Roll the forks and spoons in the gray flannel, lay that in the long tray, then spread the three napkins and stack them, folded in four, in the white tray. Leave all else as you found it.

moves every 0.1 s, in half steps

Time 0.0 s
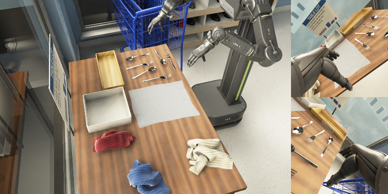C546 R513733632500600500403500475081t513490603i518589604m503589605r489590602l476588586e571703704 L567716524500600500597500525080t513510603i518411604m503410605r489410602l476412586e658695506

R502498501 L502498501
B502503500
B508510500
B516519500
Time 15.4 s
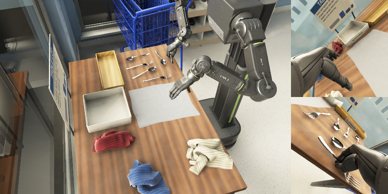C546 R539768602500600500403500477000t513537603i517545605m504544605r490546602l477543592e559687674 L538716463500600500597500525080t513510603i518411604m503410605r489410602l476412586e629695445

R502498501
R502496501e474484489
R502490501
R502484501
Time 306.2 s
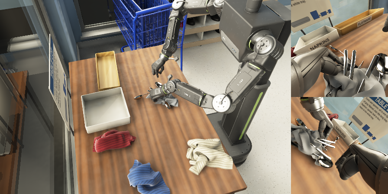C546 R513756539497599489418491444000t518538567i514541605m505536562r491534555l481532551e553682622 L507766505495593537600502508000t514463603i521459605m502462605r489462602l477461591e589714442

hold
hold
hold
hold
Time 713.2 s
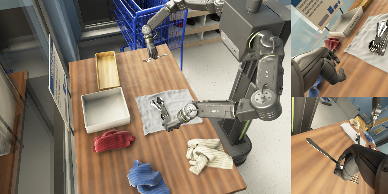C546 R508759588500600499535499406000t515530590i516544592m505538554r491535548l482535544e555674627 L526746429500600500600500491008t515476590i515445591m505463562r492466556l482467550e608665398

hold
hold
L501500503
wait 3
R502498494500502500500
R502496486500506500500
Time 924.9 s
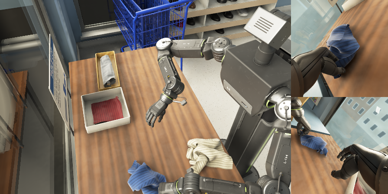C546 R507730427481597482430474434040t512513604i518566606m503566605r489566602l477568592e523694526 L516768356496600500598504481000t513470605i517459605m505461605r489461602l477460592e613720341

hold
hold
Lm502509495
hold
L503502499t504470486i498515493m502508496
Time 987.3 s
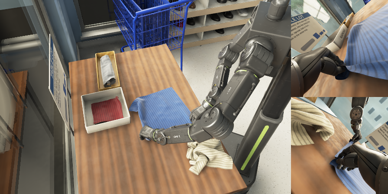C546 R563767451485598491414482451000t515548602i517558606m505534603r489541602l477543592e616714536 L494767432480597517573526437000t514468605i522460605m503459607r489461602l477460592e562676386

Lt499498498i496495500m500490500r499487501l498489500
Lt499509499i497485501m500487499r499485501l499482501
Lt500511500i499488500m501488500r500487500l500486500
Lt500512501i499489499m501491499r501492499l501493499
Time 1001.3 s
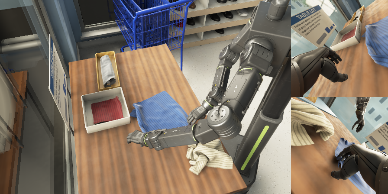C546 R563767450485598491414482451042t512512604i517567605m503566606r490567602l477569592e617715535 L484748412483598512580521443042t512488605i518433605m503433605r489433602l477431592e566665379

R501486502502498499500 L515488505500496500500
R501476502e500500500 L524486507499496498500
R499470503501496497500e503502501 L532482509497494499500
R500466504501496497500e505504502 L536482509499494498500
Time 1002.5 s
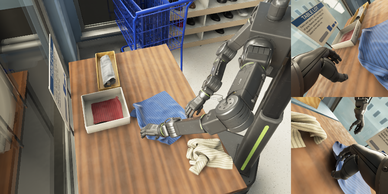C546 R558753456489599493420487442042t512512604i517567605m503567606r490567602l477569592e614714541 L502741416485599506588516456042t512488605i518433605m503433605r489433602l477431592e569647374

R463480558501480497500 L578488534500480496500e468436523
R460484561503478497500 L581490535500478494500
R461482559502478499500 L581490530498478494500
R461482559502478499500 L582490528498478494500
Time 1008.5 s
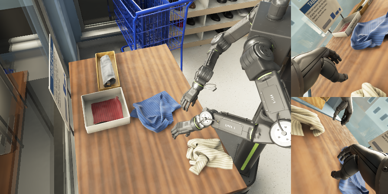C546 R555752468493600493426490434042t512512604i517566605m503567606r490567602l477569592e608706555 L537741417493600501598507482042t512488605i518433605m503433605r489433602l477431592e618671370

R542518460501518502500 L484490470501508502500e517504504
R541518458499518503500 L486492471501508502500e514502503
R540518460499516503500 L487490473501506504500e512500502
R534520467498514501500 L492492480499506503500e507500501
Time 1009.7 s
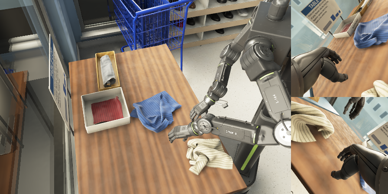C546 R567763455491599495414490449042t512512604i517566605m503567606r490567602l477569592e620716540 L533739411492600502597508477042t512488605i518433605m503433605r489433602l477431592e621672370

R509516494
R506510498
R504504499
hold
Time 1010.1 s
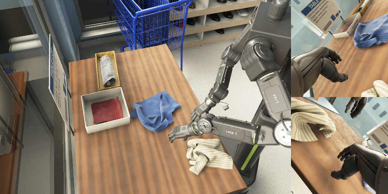C546 R568765454491599495414489451042t512512604i517566605m503567606r490567602l477569592e621717538 L533739411492600502597508477042t512488605i518433605m503433605r489433602l477431592e621672370

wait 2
Ri500509500m500495500
Rm500496501
Ri500508500m500496501
Ri500505500m500495501
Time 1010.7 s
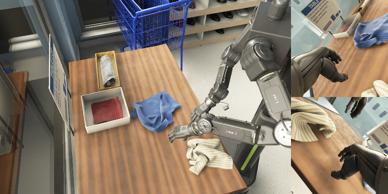C546 R568765454491599495414489451044t512512604i517575605m503563606r490567602l477569592e621717538 L533739411492600502597508477042t512488605i518433605m503433605r489433602l477431592e621672370

Rm500495500
Ri500503500m500494499
Ri500503500m500494499
Ri500503500m500494499
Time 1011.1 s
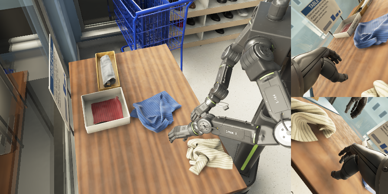C546 R568765454491599495414489451043t512512604i517579606m503556606r490567602l477569592e621717538 L533739411492600502597508477042t512488605i518433605m503433605r489433602l477431592e621672370

Ri500503500m500494499
Ri500503500
hold
hold
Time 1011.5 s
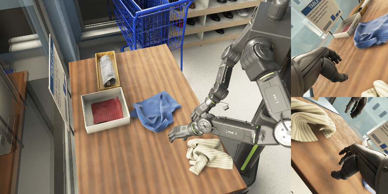C546 R568765454491599495414489451042t512512604i517583606m503550605r490567602l477569592e621717538 L533739411492600502597508477042t512488605i518433605m503433605r489433602l477431592e621672370

R503492507i500486500m500515500 L500498504t500497500i500501500r500503500l500503500
R504482516500498500500 L497498508t501491499i500503500m500502500e500516506
R507470529 L491496516t500497500i500502500r500502500l500501500e499526509
R509460539500496500500i500494499m500506500 L489496522t500495500i500503500r500501500l500501500e496532512
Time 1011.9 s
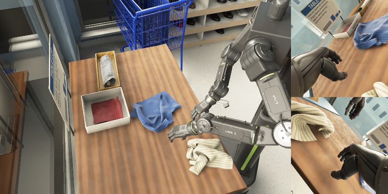C546 R568762457491599495414489450042t512512604i517569606m503564605r490567602l477569592e621717540 L532739412492600502597508477035t513483604i518435605m503435605r489435602l476433592e621674371

R510454548500494500500i500497500 L486496525t500502500i500501500m500502500e493534514
R510450552500494500500 L485496527t500502500e491536514
R509454555500494500500 L483496533e488544520
R507458560499494498500 L482496542
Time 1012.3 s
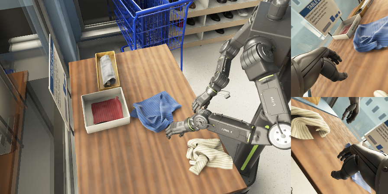C546 R570754465491599495416489447042t512512604i517567606m503566605r490567602l477569592e621715550 L530739417492600501597508477035t513484604i518436605m503436605r489436602l476434592e620680373

R500466571500492500500 L482496557
R495472579500492500500 L481496572
R490478588500492500500 L479496584
R489482592499492498500 L477496589502498499500
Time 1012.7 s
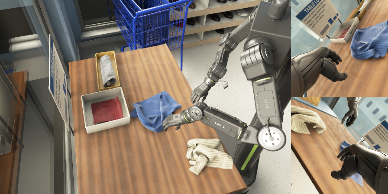C546 R569750476491599494418489444042t512512604i517567606m503567605r490567602l477569592e622712562 L527739426492600501597508477035t513485604i518436605m503436605r489436602l476434592e614688377

R489482592500492500500e502460585 L478496591
R489482592500492500500 L478496591
R489482592500492500500 L480496590499500498500e432546540
R489482592500492500500 L480496590e428540541
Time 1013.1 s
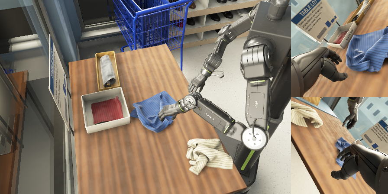C546 R567747494491599493421489440042t512512604i517567606m503567605r490567602l477569592e623705577 L522738443493600501597507478035t513485604i518436605m503436605r489436602l476434592e604698384

R487484591502492499500 L479496588e433540548
R486486589502492499500 L481498587500498500500e443544557
R479488584501492497500 L486502585
R473492579499492498500 L492508583
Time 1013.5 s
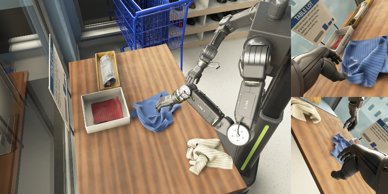C546 R564745508492599494424490436042t512512604i517567606m503567605r490567602l477569592e625696588 L519739458493600501598507479035t513485604i518436605m503436605r489436602l476434592e594705393

R467496573500492500500 L495512579502500499500
R462498571502492499500 L497514579
R462498571502492499500 L497512579502498499500
R462498571502494499500 L499514578
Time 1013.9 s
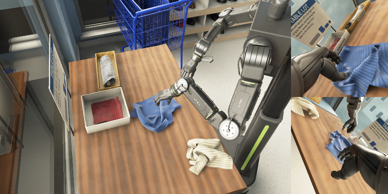C546 R558744520493600494427491432042t512512604i517567606m503567605r490567602l477569592e624688595 L518741471494600501598506480035t513485604i518436605m503436605r489436602l476434592e589712405

R462498571502494499500 L498514576500498500500e489536580
R461498569502492499500 L498514576
R461498569502492499500 L498514576
R461498569501492497500 L498514576500498500500
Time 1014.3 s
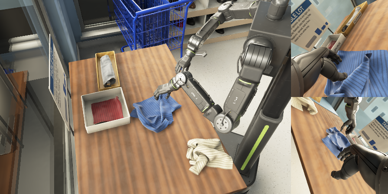C546 R551744532494600494430492429042t512512604i517567606m503567605r490567602l477569592e622680599 L517744484494600501598506480035t513485604i518436605m503436605r489436602l476434592e587717417

R463498569501492497500 L498514576
R463498569502492499500 L499514578
R463498569500492500500 L498514576
R465498563500492500500 L498516572502498499500
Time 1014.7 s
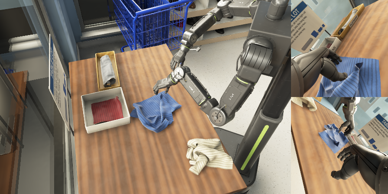C546 R546744542495600494433492426042t512512604i517567606m503567605r490567602l477569592e620674600 L517746495494600501598506481035t513485604i518436605m503436605r489436602l476434592e585719429

R471498552 L500516558
R481498533502496499500 L500518543
R490498517 L501518525500500500500
R498498505 L503520512
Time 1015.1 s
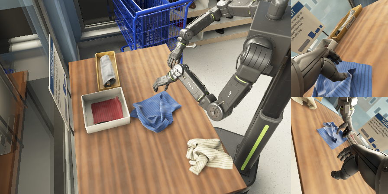C546 R541744550496600494435493424042t512512604i517567606m503567605r490567602l477569592e619674600 L516750504495600501598505482035t513485604i518436605m503436605r489436602l476434592e584720437

R500498500 L503520507
L504522505
L501518504
L503512501
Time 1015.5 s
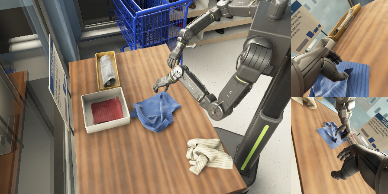C546 R541744550496600495435493424042t512512604i517567606m503567605r490567602l477569592e619674600 L517753505495600501598505482035t513485604i518436605m503436605r489436602l476434592e585720438

L502506499
hold
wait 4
L501500497
R500500496 L500500496
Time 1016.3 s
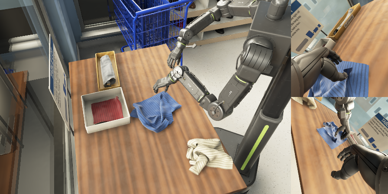C546 R541744550495600495435493424042t512512604i517567606m503567605r490567602l477569592e619674600 L517754505495600501598505482035t513485604i518436605m503436605r489436602l476434592e585720438

hold
hold
hold
L502504499
L503510501
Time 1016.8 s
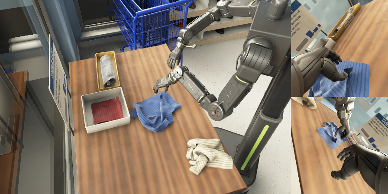C546 R541745550496600495435493424042t512512604i517567606m503567605r490567602l477569592e619674600 L517754505495600501598505482035t513485604i518436605m503436605r489436602l476434592e585720438

L503518503
L504524505
L503528503
L503528501
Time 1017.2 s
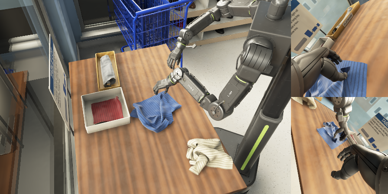C546 R541745550495600495435493424042t512512604i517567606m503567605r490567602l477569592e619674600 L517758505495600501598505482035t513485604i518436605m503436605r489436602l476434592e586721438

L502528499
L502526499
L502522499e492496497
L502518499e486494493
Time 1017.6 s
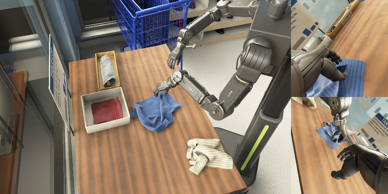C546 R541744550495600495435493424042t512512604i517567606m503567605r490567602l477569592e619674600 L517763506495600501598505482035t513485604i518436605m503436605r489436602l476434592e586721439

hold
hold
hold
hold
Lt500495500i500505500m500505500r500505500l500504500
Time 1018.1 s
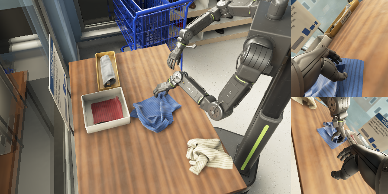C546 R541745550496600495435493424042t512512604i517567606m503567605r490567602l477569592e619674600 L517764506495600501598505482035t513485604i518436605m503436605r489436602l476434592e585720438

hold
Li500505500m500505500l500504500
Lt500496500i500505500m500505500r500504500l500505500
Lt500496500i500505500m500505500r500504500
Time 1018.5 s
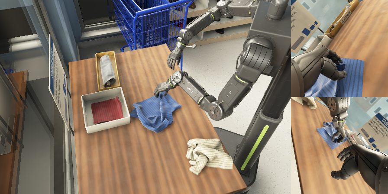C546 R541745550496600495435493424042t512512604i517567606m503567605r490567602l477569592e619674600 L517764506495600501598505482024t513480604i518442605m503442605r489441602l476439592e585720438

Lt500496500i500505500m500505500r500504500l501505500
Lt500496500i500505500m500505500r500504500l501506500
Lt500496500i500505500m500505500r500504500l500506500
Lt500496500i500505500m500505500r500504500l500506500
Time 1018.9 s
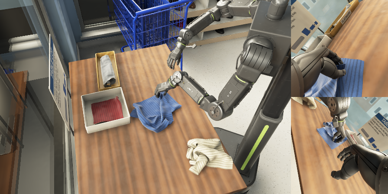C546 R541745550495600495435493424042t512512604i517567606m503567605r490567602l477569592e619674600 L517764506495600501598505482013t513475604i518449605m503449605r489446602l477446592e585720438

Lt500496500i500505500m500505500r500504500l500506500
Lt500496500i500505500m500505500r500504500l500506500
Lt500495500i500505500m500505500r500504500l500506500
Lt500495500i500505500m500505500r500505500
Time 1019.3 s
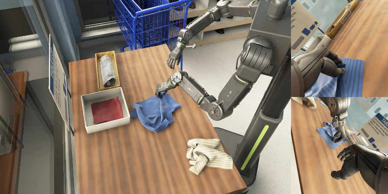C546 R541745550496600495435493424042t512512604i517567606m503567605r490567602l477569592e619674600 L517764506495600501598505482004t513471605i518454606m503454605r489451602l477453592e585720438

Lt500495500i500504500m500504500r500505500l500503500
Lt500495500i500506499m500506500r500505500l500505500
Lt500493499i500506498r500505500
Li499504499m500503499r500506500
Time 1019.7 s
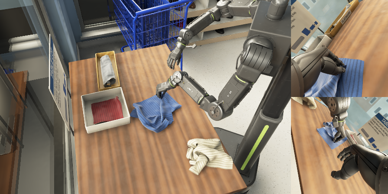C546 R541745550496600495435493424042t512512604i517567606m503567605r490567602l477569592e619674600 L517764506495600501598505482000t513470606i518458606m503458607r489457602l476459592e585720438

Lt501485495i499507497m501505496
Lt502477491i498511495m501508495
Lt503473488i498515493m501509495
hold
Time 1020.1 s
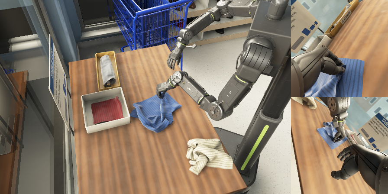C546 R541745550496600495435493424042t512512604i517567606m503567605r490567602l477569592e619674600 L517764506495600501598505482000t513468605i517457606m504458606r489462602l476460592e585720438

Lt503474489
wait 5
L501496497
L503490497
L504482494
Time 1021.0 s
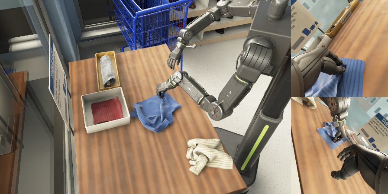C546 R541745550496600495435493424042t512512604i517567606m503567605r490567602l477569592e619674600 L517763505495600501598505482000t513468606i519457606m504458607r489462602l476460592e585720437

L506476493
L506474493
L507472495
L507472495
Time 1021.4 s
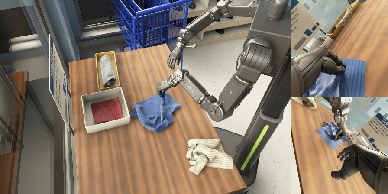C546 R541745550496600495435493424042t512512604i517567606m503567605r490567602l477569592e619674600 L518759505495600501598505482000t513468606i519457606m504458607r489462602l476460592e585720436

L506470493
R501498497 L509472490
R500498494 L511470485500502500500
R496498491500498500500 L520470475501504502500
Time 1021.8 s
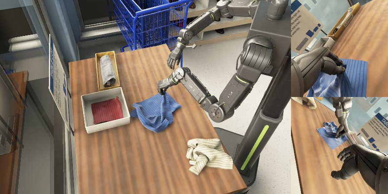C546 R541744549496600495435493424042t512512604i517567606m503567605r490567602l477569592e619674600 L519754503495600501598505481000t513468606i519457606m504458607r489462602l476460592e586720435

R495500487500496500500 L525468466501508504500
R492500486 L531466460501510504500
R491500484502496499500 L534466456500510504500
R491500482502496499500e478498489 L534466456500510504500
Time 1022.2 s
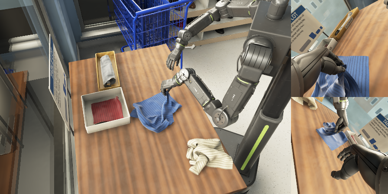C546 R539745547496600495437493423042t512512604i517567606m503567605r490567602l477569592e617675598 L524749497492600502597508476000t513468606i519457606m504458607r489462602l476460592e589720427

R491500482502494499500e478498489 L534466456501508504500e513488441
R491502484 L534466454501510504500
R491502484500494500500 L534466454501510504500
R491502484 L534466454500510504500
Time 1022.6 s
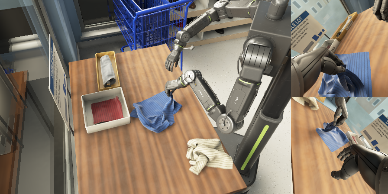C546 R538745545496600495439494421042t512512604i517567606m503567605r490567602l477569592e614675597 L529743489490599503595511471000t513468606i519457606m504458607r489462602l476460592e591717416

R491502482500494500500 L534468456501510504500
R491502482502494499500 L534468456501508504500
R490502480502494499500 L534472456501510504500
R487504473502494499500 L533480459501510504500
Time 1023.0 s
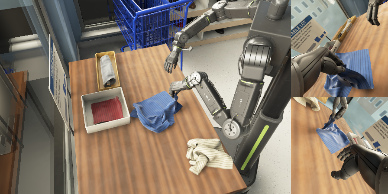C546 R536746542497600496442495419042t512512604i517567606m503567605r490567602l477569592e611676594 L535738482488599505593513466000t513468606i519457606m504458607r489462602l476460592e595714406

R482508466502492499500 L531488460500510504500
R479510459503490501500 L531494460501510504500
R478512455501490502500 L531498458501508504500
R477512453500488500500 L531502458501510504500
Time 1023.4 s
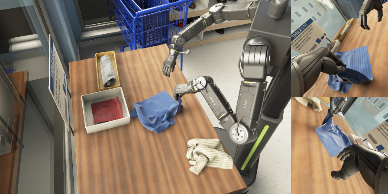C546 R532748535498600496447495416042t512512604i517567606m503567605r490567602l477569592e606678589 L539737475486599506591516461000t514468606i519457606m504458607r489462602l476460592e599708396

R477512453500488500500 L529502460501510504500
R477512453502488499500 L529502460501510504500e518452443
R477512453503490501500 L530502462501508504500e519450445
R479512452503490501500 L531502460501508504500e520446447
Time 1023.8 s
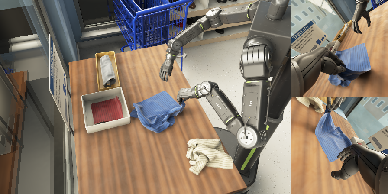C546 R528750527499600497452496412042t512512604i517567606m503567605r490567602l477569592e600680582 L544738469484598508588518456000t514468606i519457606m504458607r489462602l476460592e603700387

R479512452501490502500 L531502460501510504500e524446452
R480512454500488500500 L529502460501510504500e523444454
R479512457502488499500 L528502463501510504500
R480514461 L525502471
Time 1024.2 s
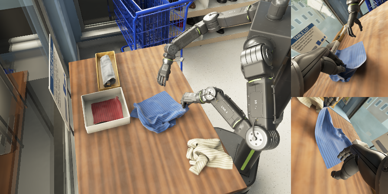C546 R524752520499600497458497409042t512512604i517567606m503567605r490567602l477569592e595683573 L548738462482598510585520452000t514468606i519457606m504458607r489462602l476460592e607691379

R486518465501494502500 L518500480499506503500
R491522471 L511500489
R496522478 L507498495
R498518484 L504498499500500500500
